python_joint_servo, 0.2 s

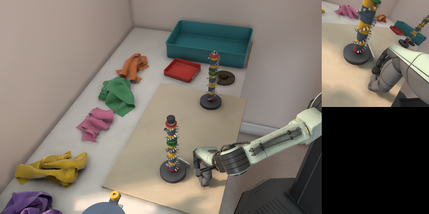R joints 8 0 85 -39 -85 109, 469 -188 13, 17 -7 -98, -33 -94 0, 21, tips 22 28 129, 22 85 130, 8 52 90, -13 48 80. Torso joints 755. Camera 879 333 960, -34 -65 -68, -86 50 -5
arm.servo_j([0.135, 0.004, 1.475, -0.676, -1.475, 1.901])
arm.gripper.move(0.021)
arm.move_thumb(0.022, 0.028, 0.129)
arm.move_index(0.022, 0.085, 0.130)
arm.move_middle(0.008, 0.052, 0.090)
arm.move_ring(-0.013, 0.048, 0.080)
torso.move(0.755)

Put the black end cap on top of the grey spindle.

arm.gripper.move(0.017)
arm.move_thumb(0.022, 0.032, 0.129)
arm.move_index(0.022, 0.081, 0.130)
arm.move_middle(0.008, 0.052, 0.089)
arm.move_ring(-0.013, 0.048, 0.079)
